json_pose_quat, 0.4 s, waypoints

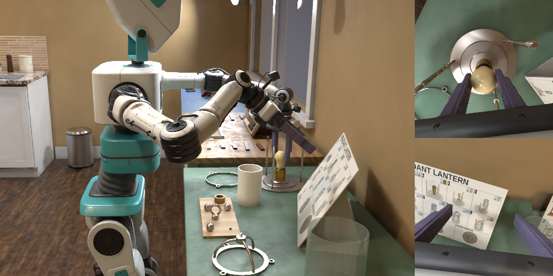R 562 -292 326, 76 -5 -64, -7 -100 0, 128. L 622 196 113, 0 0 -100, 69 -72 0, 48. Base. Camera 182 -1510 682, 8 96 -27, 100 -8 1
{"right": {"position": [0.562, -0.292, 0.326], "rotation": [0.013, 0.906, -0.031, 0.422], "gripper": 0.128}, "left": {"position": [0.622, 0.196, 0.113], "rotation": [0.001, -0.927, -0.374, -0.001], "gripper": 0.048}, "base": [0.000, 0.000, 0.000]}

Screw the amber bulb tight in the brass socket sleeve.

{"left": {"rotation": [0.000, -0.999, 0.044, -0.001], "gripper": 0.045}}
